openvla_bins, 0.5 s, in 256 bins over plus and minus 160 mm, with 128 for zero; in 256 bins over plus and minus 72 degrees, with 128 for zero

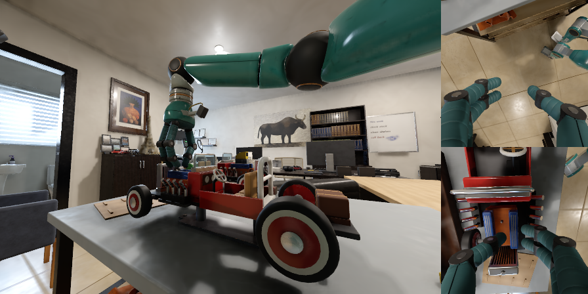R -103 36 368, -1 100 -9, -48 -8 -88, 22, tips 0 -21 145, 12 18 147, -12 18 147. L -386 -51 159, 0 100 -7, 63 -5 -78, 39, tips 0 29 145, 12 -28 147, -12 -28 146. Base. Camera 154, 0 -100 7

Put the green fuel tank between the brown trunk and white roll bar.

167 84 151 126 166 123 115 128 113 128 128 145 128 128 145 128 128 128 128 128 128 128 81 128 128 128 128 128 128 128 128 128 128 128 128
